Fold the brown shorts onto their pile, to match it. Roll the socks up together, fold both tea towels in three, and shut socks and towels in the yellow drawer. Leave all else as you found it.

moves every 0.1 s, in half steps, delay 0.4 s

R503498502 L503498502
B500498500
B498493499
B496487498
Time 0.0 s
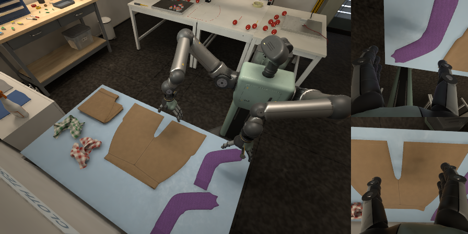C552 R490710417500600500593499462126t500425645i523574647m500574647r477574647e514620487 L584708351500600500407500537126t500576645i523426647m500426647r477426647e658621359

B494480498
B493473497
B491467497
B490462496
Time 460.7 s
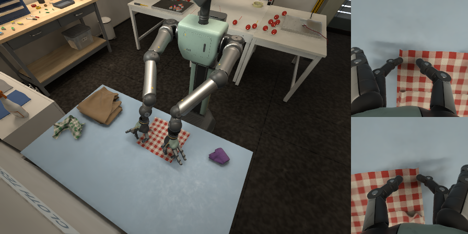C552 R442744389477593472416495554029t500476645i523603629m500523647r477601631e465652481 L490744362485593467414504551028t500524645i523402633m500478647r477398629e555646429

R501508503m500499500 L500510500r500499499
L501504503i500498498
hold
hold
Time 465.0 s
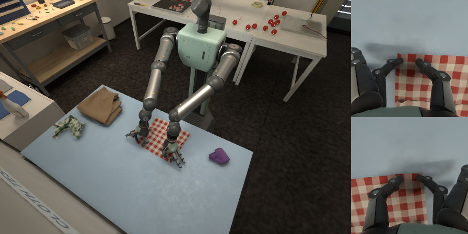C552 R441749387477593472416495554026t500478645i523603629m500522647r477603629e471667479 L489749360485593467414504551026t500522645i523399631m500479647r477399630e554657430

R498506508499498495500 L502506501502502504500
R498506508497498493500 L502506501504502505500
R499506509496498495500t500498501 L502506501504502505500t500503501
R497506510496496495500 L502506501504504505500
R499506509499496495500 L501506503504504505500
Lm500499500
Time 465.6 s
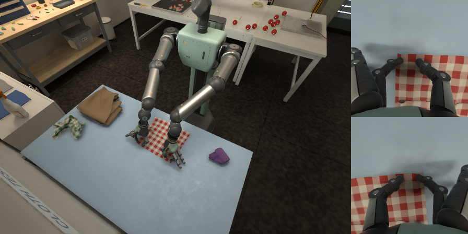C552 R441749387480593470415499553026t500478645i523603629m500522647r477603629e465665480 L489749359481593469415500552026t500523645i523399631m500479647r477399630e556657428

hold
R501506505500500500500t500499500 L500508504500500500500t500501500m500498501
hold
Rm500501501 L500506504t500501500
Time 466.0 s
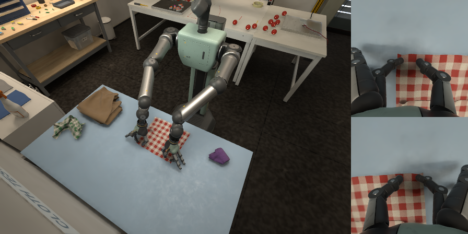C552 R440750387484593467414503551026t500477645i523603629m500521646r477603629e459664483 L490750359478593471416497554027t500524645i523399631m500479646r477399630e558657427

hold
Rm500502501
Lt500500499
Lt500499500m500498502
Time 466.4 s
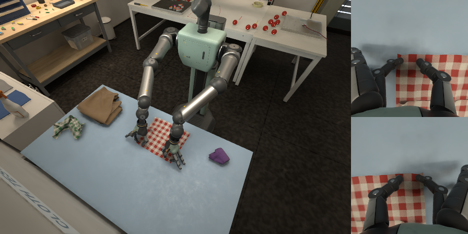C552 R440750387484593467414503551026t500476645i523603629m500521646r477603629e458664483 L489750359478593471416497554028t500524645i523399631m500479646r477399630e558657427

Rm500503501
Li500498498m500498501
R504506505t500503500m500499501 Lt500495499i500499499m500506499r500500499
R505506503t500506500m500496501 L499506506500500500500t500491497i500502501m500513496r500503502
R508506502m500496500 L495506509499498497500t500487495i500505504m500519493r500506505
R508508502t500506500m500495500 L495506509t500488496i500506505m500516494r500506505
R508506502t500506500m500495500 L496504507t500490497i500505504m500511496r500505503
R508506502t500505500m500495500 L497504505t500493499i500503502r500504503
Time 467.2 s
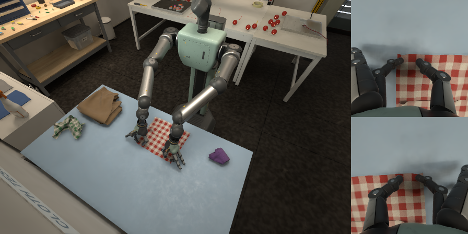C552 R440749387483593467414503551023t500479645i523603629m500520647r477603629e459664482 L489750359479593471416497554015t500519644i523403634m500486644r477403634e558657427

R508506502t500505500m500495500 L495504504t500494499i500503502m500505499r500504503
R507506504t500505500m500495500 L494504506m500505499r500507504
R507506504t500505500 L494504506t500495499i500503502m500507498r500505503
R508506502t500505500m500495500 L493506508t500495499
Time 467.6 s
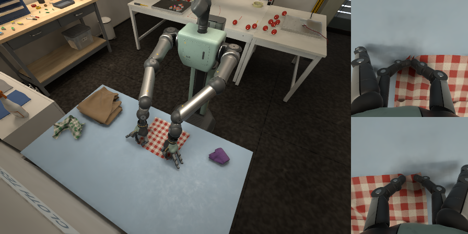C552 R442750386484593467414503551011t500485645i523603629m500514646r477603629e461664482 L488750360480593470415499553000t500510641i523409639m500497640r477406637e556658428

Rt500505500 L493506508t500494499m500508497r500507504
Rt500505500m500495500 Lm500509496
Rt500505500m500495500 Lt500494498m500510496
Rt500505500m500494500 Lr500507504
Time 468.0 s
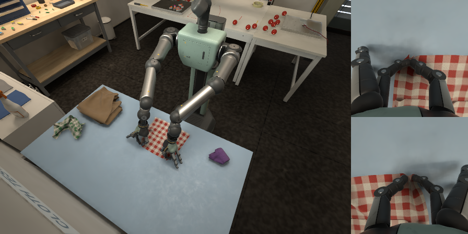C552 R443750385484593467414503551003t500490645i523603629m500511647r477603629e463665481 L487750360480593470415499553000t500508641i523412641m500496642r477408638e555658429

Rt500504499m500498499 Lm500511496
R501508505t500506497i500499501m500490496r500499501 L498508503t500494498r500507504
Rt500512494i500494505m500483492r500495505 Lm500511495
Rt500515493m500476489r500494505 Lt500493498m500512495
Rt500515493i500494505m500477489r500494505 Lr500507504
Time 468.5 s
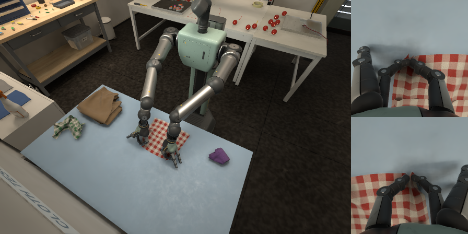C552 R443749385484593467414503551001t500492646i523603629m500510648r477603629e464665481 L487750361480593470415499553000t500508642i523413641m500496643r477410639e554658429

R500506507i500494505r500494505
Ri500494505r500494505 Lt500492497
Ri500493505r500493505 Lm500513494
R500504507i500494504
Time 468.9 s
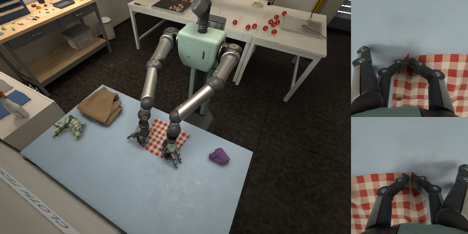C552 R443749385484593467414503551000t500492645i523597634m500510647r477597634e464665481 L487750361480593470415499553000t500508642i523413641m500496644r477411639e554658429

R500498507 L500502504
R502492508i500496502r500496503 L499496506
R502482508499502502500i500496502r500495503 L500486507498500503500r500507504
R503474511498502503500t500512495i500496502m500482492r500496502 L504478509495500504500r500507504
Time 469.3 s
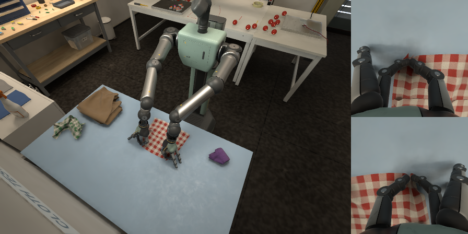C552 R443749385484593467414503551000t500492645i523590640m500510647r477590639e464665481 L487750361480593470415499553000t500507642i523413641m500495644r477411639e554658429

R505474515495502504500t500508497i500495502m500488496r500499500 L508474510494500506500t500492497m500512495r500507503
R509476517494502506500i500496502m500488495r500499500 L509474512492500505500m500513494r500505502
R507476516493502508500i500496502r500497501 L509474512491500504500t500503502i500492494m500496503r500491495
R508478514494500506500 L506478513492500505500t500499501i500485488m500499502r500476485
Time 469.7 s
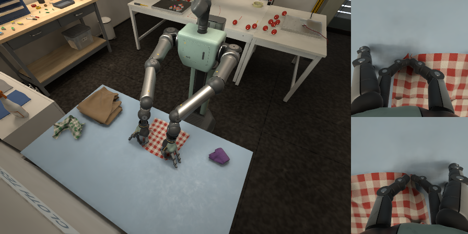C552 R443747385483593467414502552000t500492646i523585642m500510647r477586642e459662482 L486748361480593469415499553000t500508643i523413641m500496644r477416642e558655428

R505484510495500504500r500496502 L507484509495500504500t500497501m500502502
R503494507 Lm500502500
Lt500495498i500498498m500508497r500497497
Lt500490495i500505504m500516492r500502501
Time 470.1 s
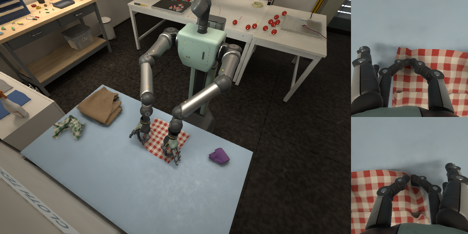C552 R444742388478590463415501553001t500492646i523581644m500510648r477583643e450657486 L488743363477590464415499553000t500509644i523410639m500494646r477416642e566650425

R501498503 L501498503t500491496i500506505m500515493r500507506
Lt500496499i500506505m500506498r500507505
Lt500497499i500506505m500505498r500502502
Li500507505r500499499
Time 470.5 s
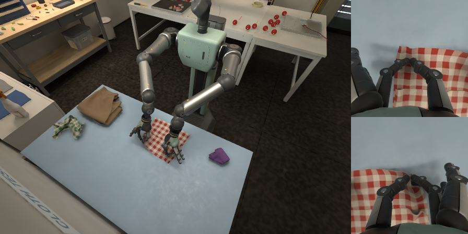C552 R445741388477590462415500553001t500492646i523580644m500510648r477580644e449657487 L488742364475589463415499553000t500508645i523400631m500495647r477401633e567649424

Lt500497498r500500499
Li500502501r500500499
Lm500505497r500502501
Lt500497498r500502501
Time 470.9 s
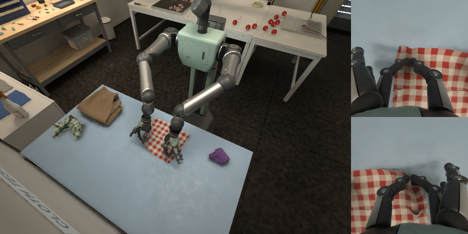C552 R445741388477590462415500553001t500492646i523580644m500510648r477580644e449657487 L488742364475589463415499553000t500508645i523407637m500494647r477407637e567649424

hold
Lt500498498r500501501
hold
Lt500498499m500504498
L500500500501500498500t500501499i500498499m500500499r500498499
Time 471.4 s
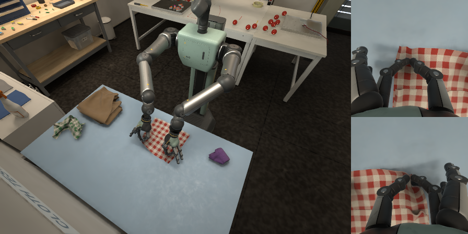C552 R445741388477590462415500553001t500492646i523580644m500510648r477580644e449657487 L488742364475589463415499553000t500509644i523409638m500495646r477409638e567649424

L498500496505500496500t500509501i500493495m500490501r500493495
L496502495508500495500t500517501i500490492m500481501r500490492
L495502497507500497500t500517501i500490492m500481501r500490492
L497504498507500497500i500494495
L499502495508500495500m500494500
L497502493508500495500t500502500
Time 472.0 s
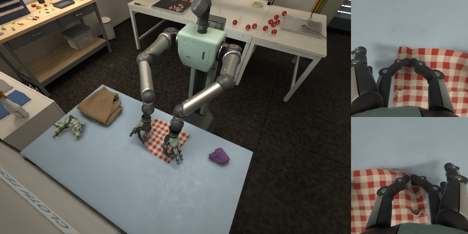C552 R445741388477590462415500553001t500492646i523580644m500510648r477580644e449657487 L488742363477591465415499553005t500513644i523405636m500490646r477405636e563650426

L496502495508500495500
L497506498m500501500
L498508499t500499500
L500510500500500500500
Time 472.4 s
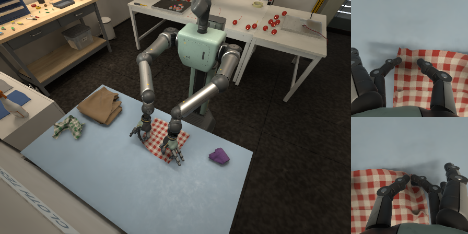C552 R445741388477590462415500553001t500492646i523580644m500510648r477580644e449657487 L487743361480593470415499553035t500527645i523398629m500475647r477397629e556653428

L502512501
L502514501
L500512500
L500506500
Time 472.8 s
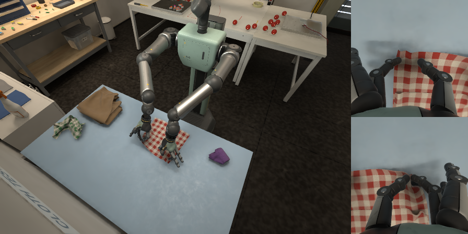C552 R445741388477590462415500553001t500492646i523580644m500510648r477580644e449657487 L486745360482595473415499553034t500527645i523398629m500475647r477397629e551656431

L502502504
hold
hold
hold
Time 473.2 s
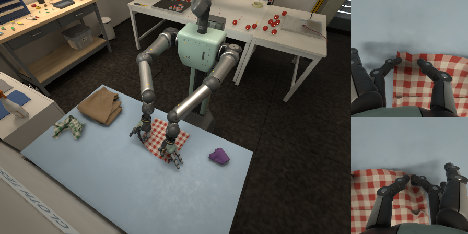C552 R445741388477590462415500553001t500492646i523580644m500510648r477580644e449657487 L485749359482595473415498553033t500526645i523398629m500475647r477397629e549659432

L504500505
L504502505
L502504504
L502504504
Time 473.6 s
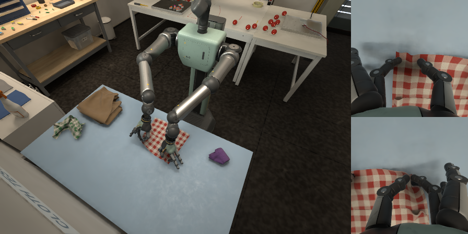C552 R445741388477590462415500553001t500492646i523580644m500510648r477580644e449657487 L486749359482595473415499553033t500526645i523398629m500475647r477397629e549659432

L503504507
L503506507
hold
hold
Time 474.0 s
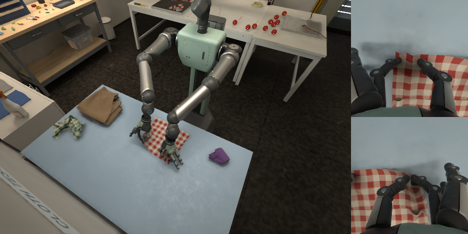C552 R445741388477590462415500553001t500492646i523580644m500510648r477580644e449657487 L486749359482595473415499553033t500526645i523398629m500475647r477397629e548660433

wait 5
Lt500497500m500502500
L502504508t500494500m500505500
L500504507500500500500
L500504507t500494500m500505500
L502506508t500494500m500505500
L503506507t500495500m500505500
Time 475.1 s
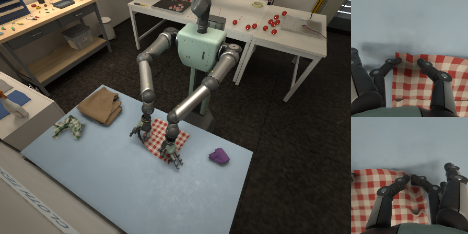C552 R445741389477590462415500553001t500492646i523580644m500510648r477580644e449657487 L486750359482594473415499553032t500525645i523398629m500476647r477397629e548660433

L503504507t500495500m500505500
L503506507t500494500m500505500
Lm500505500
L506506506t500494500m500505500
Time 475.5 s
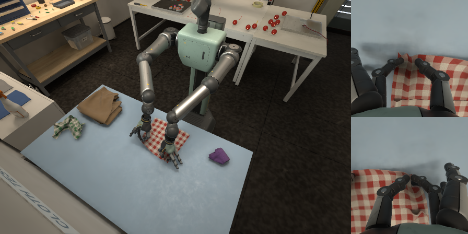C552 R445741389477590462415500553001t500492646i523580644m500510648r477580644e449657487 L484749359481594473415499553021t500520645i523398629m500481646r477397629e548660433

L504506505t500494500m500505500
L504506505t500494500m500505500
L506506506t500494500m500506500
L506506506t500494499m500506499
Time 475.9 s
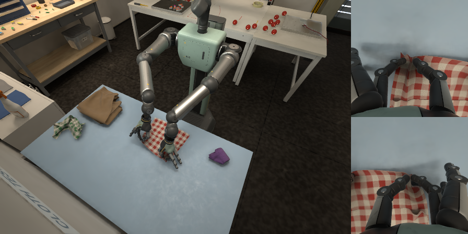C552 R445741389477590462415500553001t500492646i523580644m500510648r477580644e449657487 L484749360481594473415498553011t500515645i523398629m500487647r477397629e548660433

Lt500493499m500507499
L507506504t500493499m500507499
Lt500497499m500504499
L507506504t500491496i500502502m500512494r500502502
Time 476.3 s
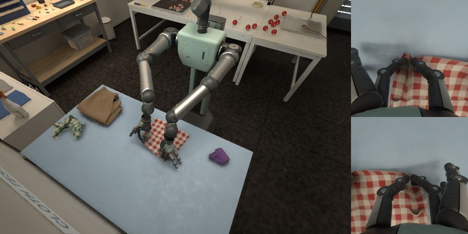C552 R445741389477590462415500553001t500492646i523580644m500510648r477580644e449657487 L483749360481594473415498553003t500511646i523398629m500491647r477397629e547660433

Lt500486493i500506505m500520490r500506505
Lt500483492m500523488r500506505
Li500506505r500506505
Li500506505r500506505
Li500507505r500506505
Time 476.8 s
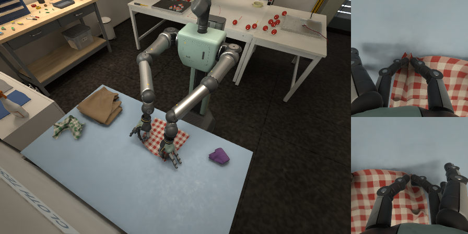C552 R445741389477590462415500553001t500492646i523580644m500510648r477580644e449657487 L483749360481594473415499553001t500510646i523401632m500491647r477400632e547660433

L507502504i500507505r500507505
L507494504i500506504
R501496503 L508486507i500506504
R502492504499500502500 L508476510496498500500t500486494m500519491r500503502
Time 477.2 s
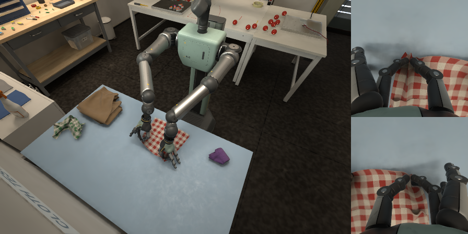C552 R445741389477590462415500553001t500492646i523580644m500510648r477580644e449657487 L483749360481594473415499553001t500510646i523407637m500491647r477406636e547660433

R504490505 L512470512492498502500t500490496m500513494r500504502
R503490507497498501500 L517468515490498505500t500491496i500501500m500513495r500503502
R503490507496498502500 L520470517487498506500i500499499
R504488505496498502500 L519472519487498506500i500500499r500501501
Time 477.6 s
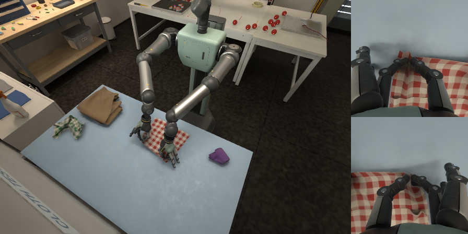C552 R445740388477590462415500552001t500492646i523580644m500510648r477580644e449656487 L484747360482594471415500553000t500510646i523414642m500492647r477411640e550657432

R505486508496498502500 L515472521489498507500i500502501r500500499
R503482514495500504500 L515472521490498505500i500503502r500498498
R508478519492500505500 L515472521490500505500i500504502r500498498
R510474522491500504500 L515472521490500505500i500502501r500503501
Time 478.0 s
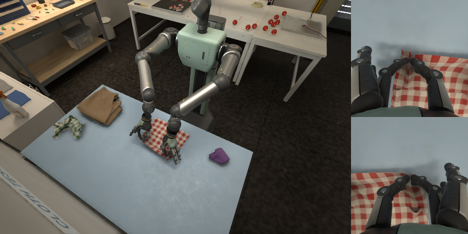C552 R446738389476588459414500551001t500492646i523580644m500510648r477580644e447655488 L488740364478590462414501551001t500510646i523415642m500491648r477414642e564649426

R512472526491500504500 L517474522491500507500r500505503
R512474526492500505500 L517476522492500505500i500501500r500506503
R514478527491500507500 L516480524492500505500
R514482527491500507500 L517484526490500505500
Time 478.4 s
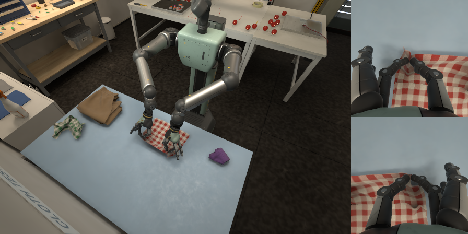C552 R447734392473585455414500551001t500492646i523580644m500510648r477580644e441652492 L490735368475586455414501551001t500510646i523419644m500491648r477414641e573644423

R513488529492500505500 L520486526490500505500
R515490530492500505500 L520486528492500505500
R514490532490500505500 L519488530492500505500
R515490533490500505500 L519490530490500505500
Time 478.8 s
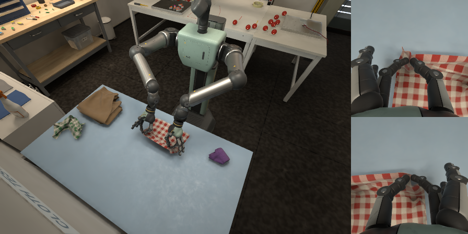C552 R450729397470581450414500551001t500492646i523580644m500510648r477580644e436649496 L494730372471581450414501551001t500510646i523420644m500491648r477420644e581641422

R515492533492500505500 L519492530490500505500
R516496531492500505500 L519496530492500505500
R516500531492500505500 L519500530492502505500
R515502530492498505500 L520502528492502505500
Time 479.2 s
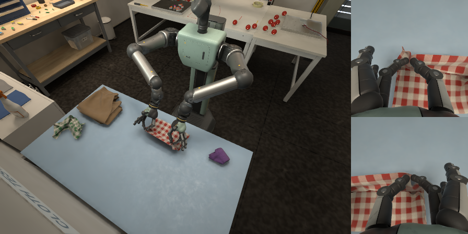C552 R453727403467576444414500551001t500492646i523580644m500510648r477580644e433648499 L498728378468577444414501551001t500510646i523420644m500492648r477420644e588639422

R514504532492498505500 L519504530493502503500
R515506533492498505500 L519506530493502503500t500489496i500501500m500514494r500501500
R516510531492498505500 L517510529492502505500t500490496m500513494
R516512531492498505500 L519512530492502505500t500489495i500501501m500515493r500501501
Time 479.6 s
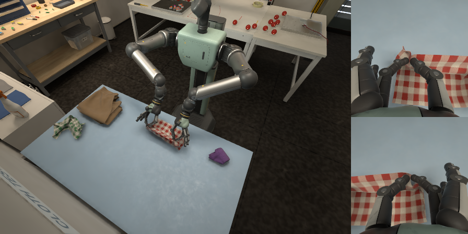C552 R457727410465571439414500550001t500492646i523580644m500510648r477580644e431648501 L502728385464571440414500552001t500510646i523420644m500492648r477420644e593640422

R513514529495498504500 L518512527493502503500t500487494m500517492r500501501
R510512522496498502500 L513510522493502503500t500489495i500501501m500515493
R507506516496498502500 L508508514t500487494m500517492
R504502509t500510495m500486494 L505504508t500486494m500519491r500501500
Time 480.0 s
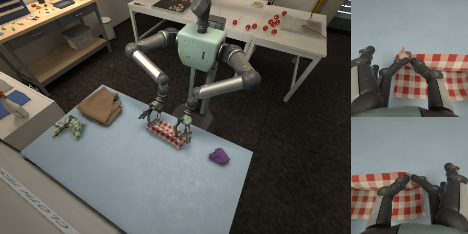C552 R460729416463566435413500549001t500492646i523580644m500510648r477580644e430650501 L505730391461567437415500553001t500510646i523421644m500492648r477421644e597641422

Rt500509496m500487495r500499500 Lt500487494i500501500m500517492
L501498503t500486494m500519491
Rt500510496i500499500m500485494 Lt500485493m500521490
Rt500512494m500483492r500499500 Lm500520490
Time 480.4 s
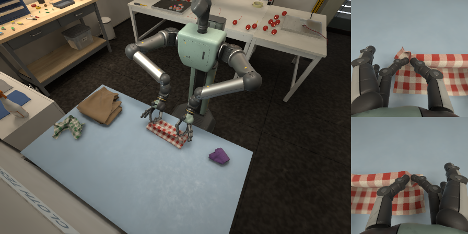C552 R461731419463564433412500548001t500492646i523580644m500510648r477580644e429651502 L507731394459565436416501554001t500510646i523421645m500492648r477422645e599643421

Rt500513494i500499500m500481491 Lm500521490
Rt500514493m500480490 Lt500484493m500522489
Rt500515493m500478490 Lt500483492m500523488
Rt500516492i500499500m500477489r500500501
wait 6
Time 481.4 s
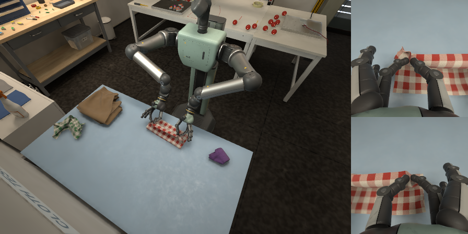C552 R461731419463564433412500548000t500491646i523577645m500510647r477578645e430651502 L507731394459565436416501554001t500510646i523422645m500492648r477422645e599643421

hold
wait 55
R503502507497500501500 L501502505497500501500
R507504511496500502500 L504504509496500502500
R510508515495502504500 L506508513496500502500
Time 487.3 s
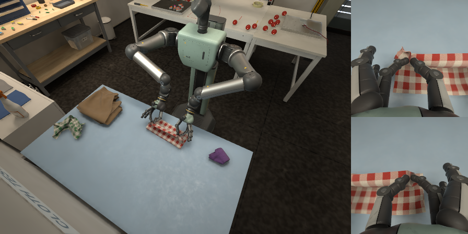C552 R461731419463564433412500548000t500491646i523577645m500510647r477578645e430651502 L507732394459565436416501554001t500510646i523422645m500492648r477422645e599643421

R513512517492502505500t500514494m500480491 L506510513495500504500
R514514520490500505500t500510496i500500501m500486494 L505512515494500506500
R514514520490500505500t500509496i500501500m500488495r500500499 L507512516492500505500
R513514517492500505500i500501500r500501499 L505514515493502503500t500485493m500520490
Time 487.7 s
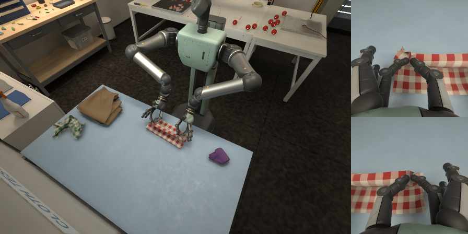C552 R463732421462561431412500548000t500492646i523577645m500510647r477578645e431652500 L508733396458563434416501554001t500510646i523422645m500492648r477422645e599644421

R513516517492500505500i500501499 L505514515495502504500t500489496i500501500m500514494r500501500e508518498
R513516517492500505500i500502499r500502499e520516482 L506514513495500504500t500491496i500499500m500512495r500499500e510524499
R513516517493500503500e524508479 L506514513496500502500e508524498
R511516516493500503500e526508480 L506516513496500502500i500498499r500498499e507522500
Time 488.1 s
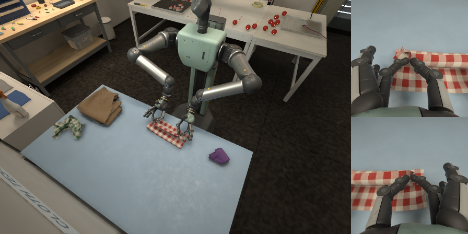C552 R465735424460556427412500548001t500491646i523578645m500510648r477578645e433657498 L509736398456559432416500554000t500510646i523422645m500492648r477422645e600647421

R510516515e527508479 L505518510496500502500i500499499e507516497
R510520515496502502500r500501500e540496473 L505518510496500502500i500499499r500499499e500516500
R508518514495502504500e554484465 L505516510496500502500e497512498
R507512511495500504500e553478466 L507514509496500502500i500499500r500499500e493504500
